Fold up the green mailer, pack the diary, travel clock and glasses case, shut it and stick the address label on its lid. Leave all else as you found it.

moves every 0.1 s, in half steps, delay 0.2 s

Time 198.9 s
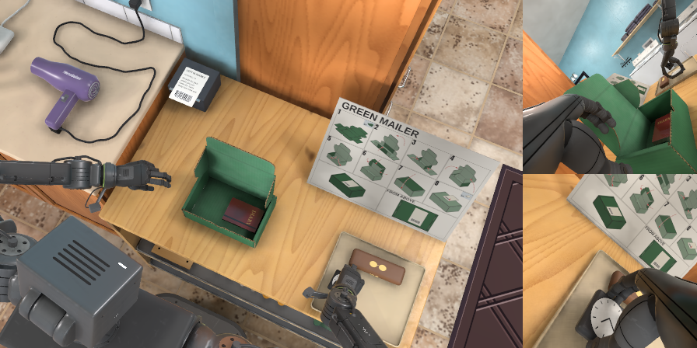C570 R555853300500600500553500585052t513508605i519572605m504572605r492534548l482535543e558756229 L436826358557582505418557493047t512490605i520432605m506431606r492466555l482467550e335759339

R398440529500484500500
R379464537500476500500
R367482543500472500500e503540561
R364488546500472500500e499548578
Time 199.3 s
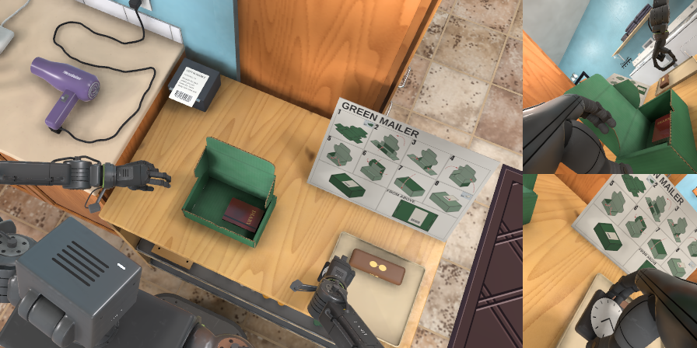C570 R544839303500600500549500587052t513508605i519572605m504572605r492535547l482535542e558751226 L436826358557582505418557493047t512490605i520432605m506431606r492466555l482467550e335759339

R365490549500472500500
R368492551500476500500
R370496558502480501500
R374500563500484503500
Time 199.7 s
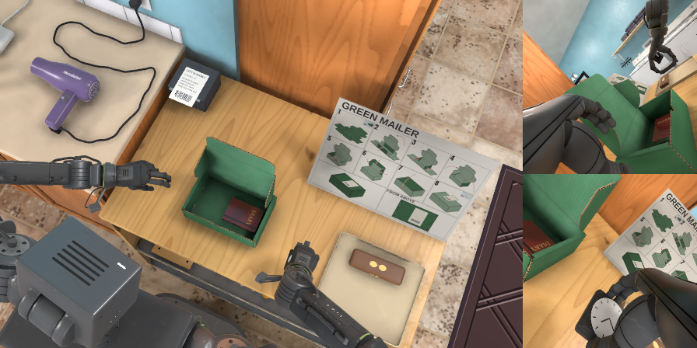C570 R522836311501600500535500594052t513508605i519572605m504572605r492535547l482536542e559759238 L436826358557582505418557493047t512490605i520432605m506431606r492466555l482467550e335759339

R374502569500486503500e453566621
R376504570500488500500e443560623
R376502573500488500500e433552623
R381502577500490500500e424546616
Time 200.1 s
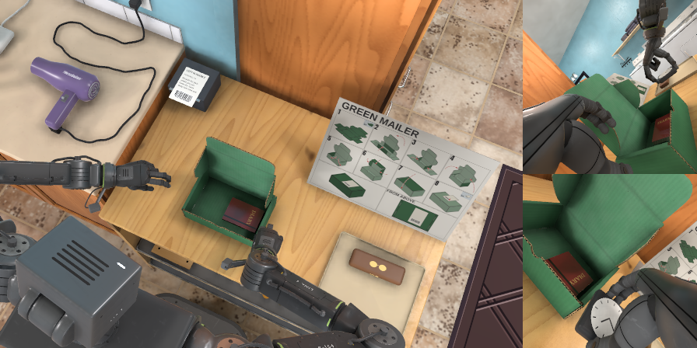C570 R500836322500600499525501597052t513508605i519572605m504572605r492535547l482536542e553771256 L436826358557582505418557493047t512490605i520432605m506431606r492466555l482467550e335759339

R396502589502496501500e419536609
R413504604502504501500
R424504616502508501500
R431508616502510501500t502541488r499501499
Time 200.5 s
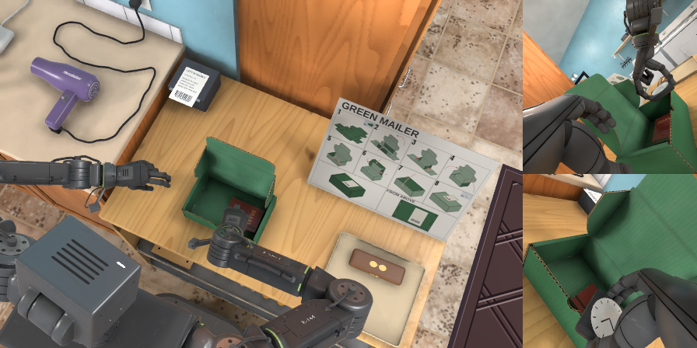C570 R480837335500600499519501598052t513508605i519572605m504572605r492535547l482536542e541779276 L436826358557582505418557493047t512490605i520432605m506431606r492466555l482467550e335759339

R454530594
R479554565503504500500e441516535
R498572534503502500500
R504578514
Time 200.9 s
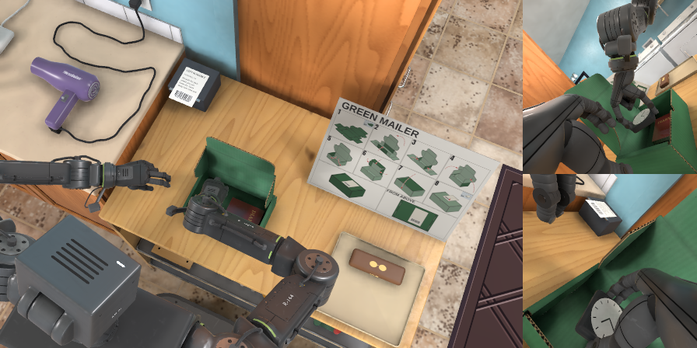C570 R468839355500600499524501597052t512508605i519571605m504572605r491536547l482536542e526783291 L436826358557582505418557493047t512490605i520432605m506431606r492466555l482467550e335759339

R504578501
R505574497
R504560495
R504546495
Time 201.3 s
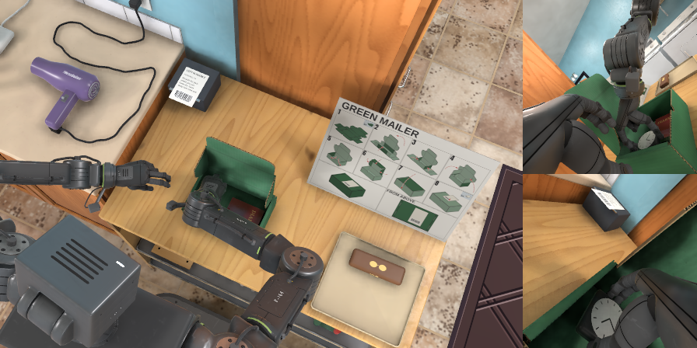C570 R468852360500600499525501597052t512508605i519571605m504572605r491536547l482536542e520786292 L436826358557582505418557493047t512490605i520432605m506431606r492466555l482467550e335759339

hold
R502512497
hold
hold
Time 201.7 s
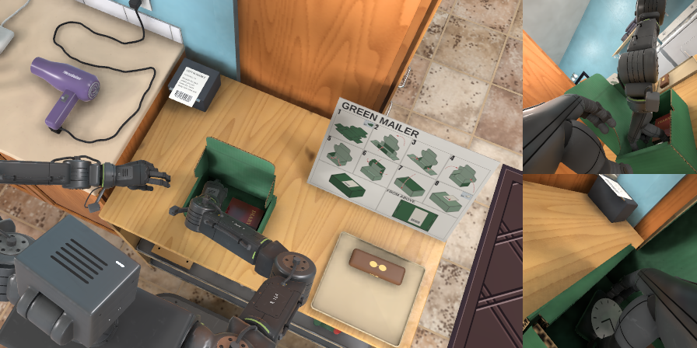C570 R468861359500600499525501597052t512508605i519571605m504572605r491536547l482536542e517790291 L436826358557582505418557493047t512490605i520432605m506431606r492466555l482467550e335759339

hold
Rt501522497i500488499m500489498
Rt500499500i500499500m500499500
Ri500501500m500501500
Rt500499500i500502500m500502500
Ri500503500m500503500
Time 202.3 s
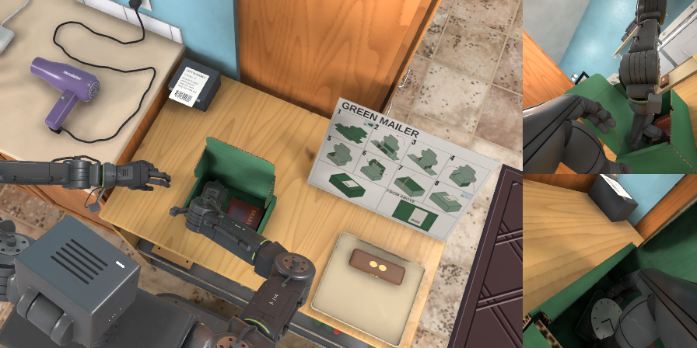C570 R468861359500600500525500597053t512506605i519572605m505572605r491536547l482536542e517790291 L436826358557582505418557493047t512490605i520432605m506431606r492466555l482467550e335759339

Rt500499500i500503500m500503500
Rt501491499i500508500m500509500r500499503l500499503
Ri500509500m500514500
Rt501495500i500506500m501514500r500498506l501498505
Ri500501499m501510499r500499503l500499502
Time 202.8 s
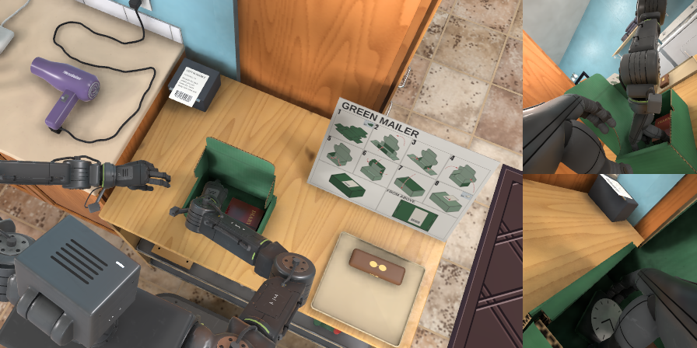C570 R468861359500600500525500597062t512502604i519577606m505577605r491536547l481535543e517790291 L436826358557582505418557493047t512490605i520432605m506431606r492466555l482467550e335759339

Rt500501501i500498500m501501500l501498503
Rt500501500m500495500r500500502l501499502
Rt500501500m500493501r500499502l501499502
Rt500501500m500494500r500500502
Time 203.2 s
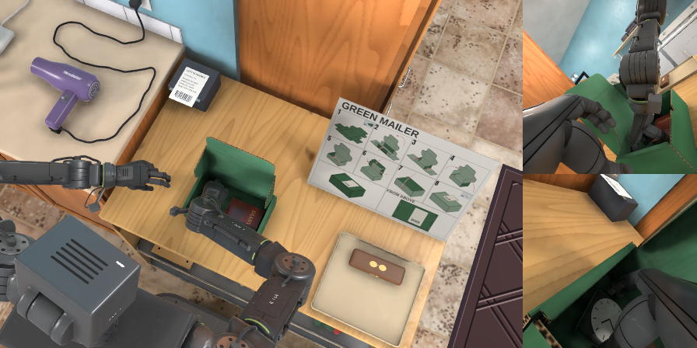C570 R468861359500600500525500597077t513497604i519582605m506590605r491534552l482533547e517790291 L436826358557582505418557493047t512490605i520432605m506431606r492466555l482467550e335759339

R501482498m500495500r500500502l500500501e507488508
R501452498m500496500e518478512
R501422498e527470514
R502408497e530466514
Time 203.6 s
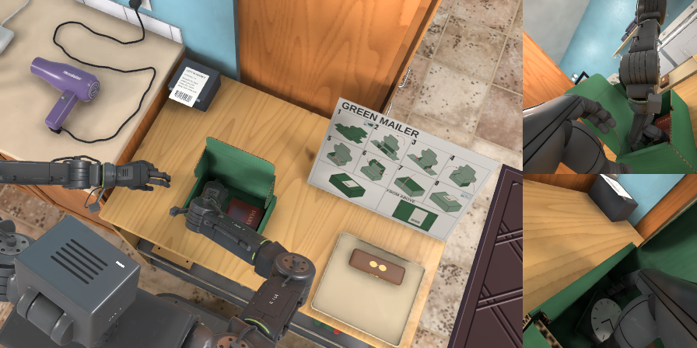C570 R468861359500600500525500597072t513498605i519581605m505583605r491534554l482532549e517790291 L436826358557582505418557493047t512490605i520432605m506431606r492466555l482467550e335759339

R502420497
R502450497
R501478498
hold
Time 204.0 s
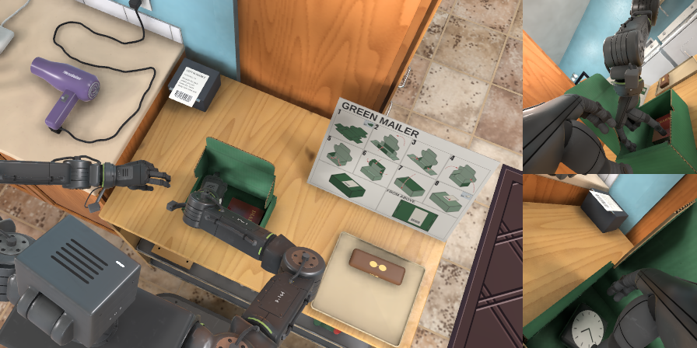C570 R468848359500600500525500597070t513498605i519581605m505581605r491534555l482532550e522785293 L436826358557582505418557493047t512490605i520432605m506431606r492466555l482467550e335759339

hold
hold
R506474469500498500500
R516452438500494500500t500505500i500498500m500497500
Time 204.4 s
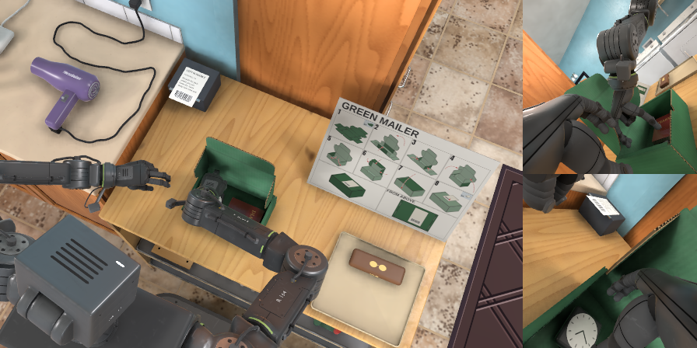C570 R468845359500600500525500597070t513498605i519581605m505581605r491534555l482532550e523784293 L436826358557582505418557493047t512490605i520432605m506431606r492466555l482467550e335759339

R535450408500488500500t500501500i500499500m500499500
R553466391500482500500e587476431
R569482387500482500500m500501500e591472417
R578488391500486500500e590466408
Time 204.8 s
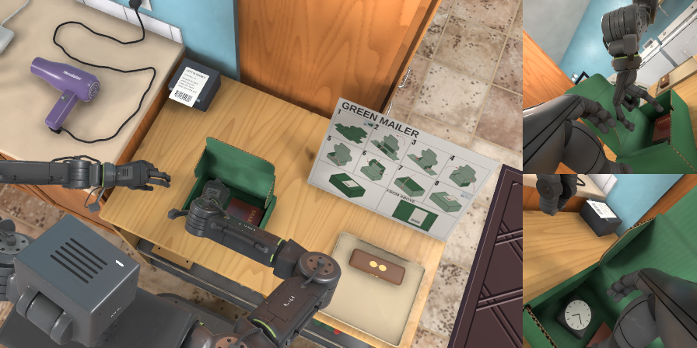C570 R471839350500600500521500598067t513500605i519580606m505579605r491534555l482532550e529782289 L436826358557582505418557493047t512490605i520432605m506431606r492466555l482467550e335759339

R593492402498494499500e584460401
R604496417497502500500e576456394
R617498429497508500500e567448392
R623498442497510500500e559444393
